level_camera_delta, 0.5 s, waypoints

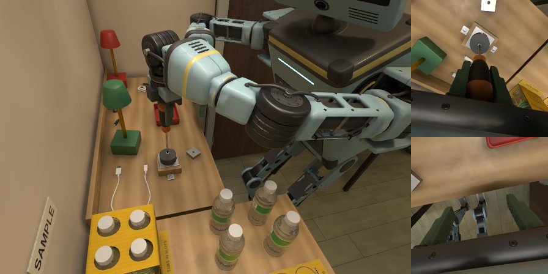R 9 522 753, -1 100 0, -26 0 96, 83. L -90 415 533, 0 100 0, 57 1 -82, 29. Base. Camera 631, 5 67 74, 100 -7 0

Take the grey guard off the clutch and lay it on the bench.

R500500500 L499505500500372499471 B500500500
